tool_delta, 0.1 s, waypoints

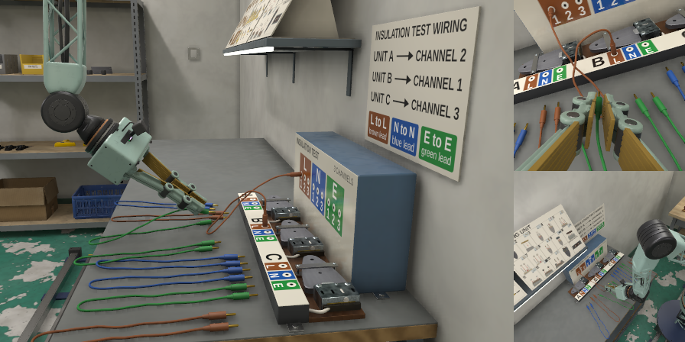R -142 323 993, 76 63 14, -11 34 -94, 10. Base. Camera 404, 0 24 97, 100 -1 0

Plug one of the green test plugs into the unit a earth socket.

R518481482496495567495 B500501500
